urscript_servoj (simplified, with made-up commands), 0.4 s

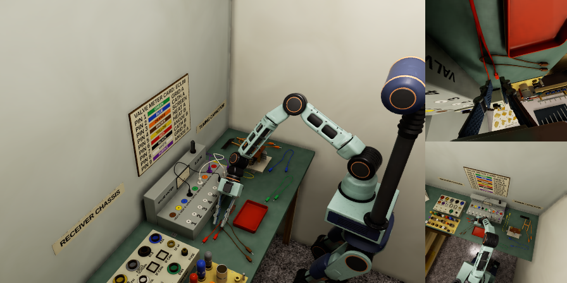R joints 4 58 28 97 42 33 56, 489 345 57, -10 70 -70, -99 -14 0, 23. Torso joints 379. Base. Camera -104 1265 1226, 47 -68 -56, -83 -56 0
servoj([0.0722, 1.0080, 0.4962, 1.7000, 0.7412, 0.5728, 0.9812])
rq_move(213)
set_torso([0.379])
set_base([0.000, 0.000, 0.0000])

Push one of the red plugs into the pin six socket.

servoj([0.0136, 1.0841, 0.5100, 1.6603, 0.7598, 0.5058, 0.9726])
set_base([0.000, 0.000, 0.0002])
